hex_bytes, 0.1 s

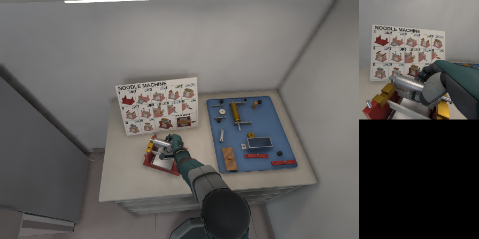R -62 884 406, -55 80 24, 31 -7 95, 28, tips 14 26 124, 24 69 125, 5 69 125. Base. Camera 1012, 0 85 53, 100 0 0

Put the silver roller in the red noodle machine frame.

7E6806824800800800DC6800800800800800800800800800800800800
